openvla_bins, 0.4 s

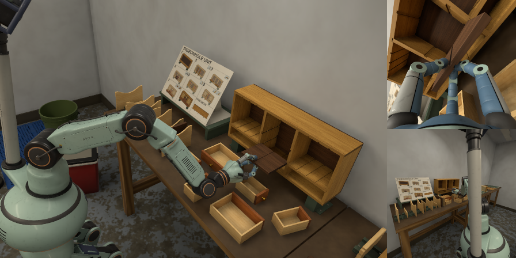R 249 131 1254, 83 -35 42, 3 80 60, 6, tips 0 -15 146, 5 8 143, -5 7 143. Base. Camera 943, 6 -82 -57

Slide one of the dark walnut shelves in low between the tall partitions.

135 125 132 128 128 128 6 128 128 128 128 128 128 128 128 128 128 128 128
